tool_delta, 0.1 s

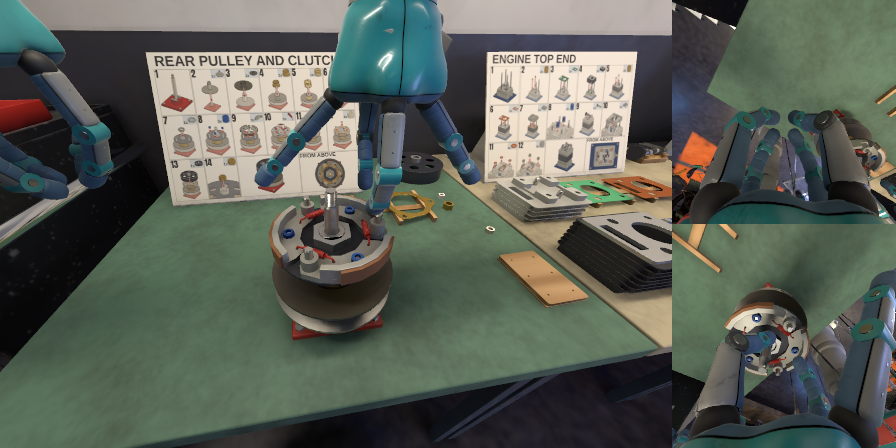R 32 105 188, -2 100 -4, 7 -4 -100, 31, tips 0 -21 123, 96 0 109, 0 23 123, -97 0 108. L -226 84 175, 1 100 0, -3 0 100, 18, tips 0 15 123, 15 0 123, 0 -16 124, -15 0 123. Base. Head -9 38. Camera 272, 0 62 79, 100 0 0

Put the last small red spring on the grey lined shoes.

R500500500500500500491t500506498i500500500m500492497r502500501 L500500500500500500499t500499500i500500501m500500500r500500500 B500500500
